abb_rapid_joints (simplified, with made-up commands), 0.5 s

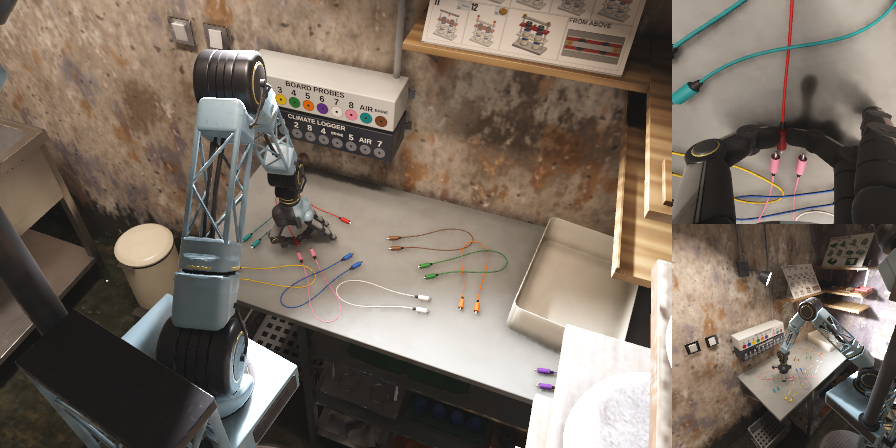R joints -25 45 -4 112 3 22 55, 632 220 13, 3 -2 -100, 82 -58 4, 4, tips 0 -17 157, 30 108 170, 0 11 159, -30 108 170. Torso joints 595. Base. Camera -249 -486 1239, 59 37 -72, 52 -85 -2
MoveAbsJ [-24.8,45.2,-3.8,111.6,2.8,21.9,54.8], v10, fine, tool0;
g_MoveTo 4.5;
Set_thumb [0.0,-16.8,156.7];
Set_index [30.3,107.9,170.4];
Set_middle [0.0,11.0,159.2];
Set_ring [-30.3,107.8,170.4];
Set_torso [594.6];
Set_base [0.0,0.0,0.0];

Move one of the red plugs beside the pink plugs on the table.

MoveAbsJ [-25.0,45.9,-3.8,111.5,3.1,21.3,55.3], v20, fine, tool0;
g_MoveTo 0.0;
Set_thumb [0.0,-2.8,148.7];
Set_index [30.3,108.2,170.5];
Set_middle [0.0,-11.0,145.2];
Set_ring [-30.3,108.2,170.5];
Set_base [0.1,0.0,0.0];
